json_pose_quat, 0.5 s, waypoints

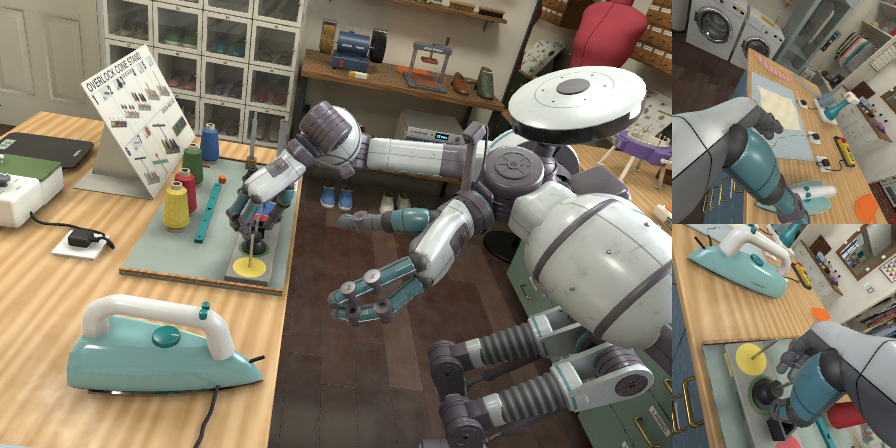R 751 68 962, 16 -12 -98, 77 64 4, 41, tips 21 27 153, 34 89 155, 9 88 155. L 603 433 1163, 89 -13 -43, -4 -97 22, 119, tips 21 14 152, 30 -130 154, 6 -130 154. Base. Camera 684 951 1523, -9 -85 -51, -98 0 18
{"right": {"position": [0.751, 0.068, 0.962], "rotation": [0.098, 0.424, 0.900, -0.023], "gripper": 0.041, "thumb": [0.021, 0.027, 0.153], "index": [0.034, 0.089, 0.155], "middle": [0.009, 0.088, 0.155]}, "left": {"position": [0.603, 0.433, 1.163], "rotation": [0.105, 0.844, 0.044, 0.524], "gripper": 0.119, "thumb": [0.021, 0.014, 0.152], "index": [0.030, -0.130, 0.154], "middle": [0.006, -0.130, 0.154]}, "base": [0.000, 0.000, 0.000]}

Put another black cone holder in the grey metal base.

{"right": {"position": [0.762, -0.005, 1.029], "rotation": [0.108, 0.422, 0.900, -0.025], "thumb": [0.021, 0.028, 0.153]}, "left": {"position": [0.603, 0.434, 1.163]}}
